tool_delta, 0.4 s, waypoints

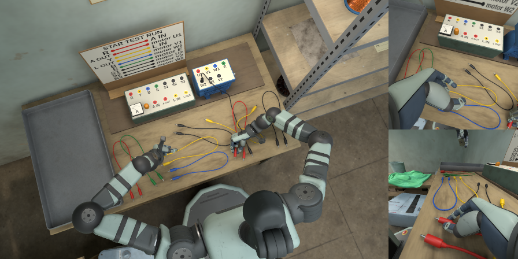R 191 1437 244, -11 71 -70, -99 -1 15, 1, tips 14 29 104, 13 48 105, 5 37 55, -8 34 50. L -98 1256 226, 74 65 18, 66 -65 -38, 17, tips 12 -19 105, 13 -60 105, 6 -37 63, -9 -34 56. Base. Camera 2268, 0 97 24, 100 0 0

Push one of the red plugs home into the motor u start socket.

R538498462500488498499t500512496i502487495m500501497r500501497 L500500500500500500501t500500500i500499500m500499500r501500499 B500500500
